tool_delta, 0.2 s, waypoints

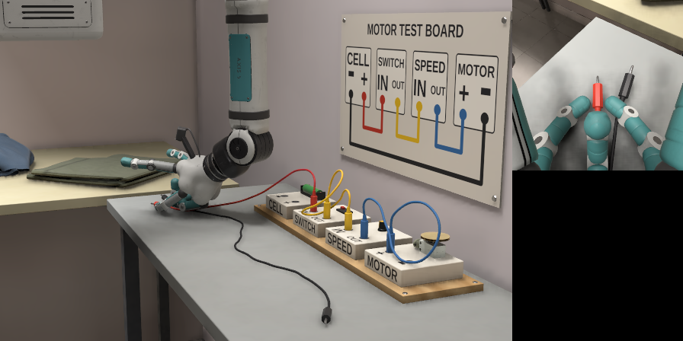R -189 368 1527, -70 54 47, 69 68 24, 89, tips 0 -121 127, 111 -36 129, 10 12 146, 12 -17 92, -15 -6 147. Base. Camera 383, 0 20 98, 100 1 0

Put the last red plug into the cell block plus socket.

R499503503500500500474t500514512i500500500m489490491r500500500l513507491 B500500500
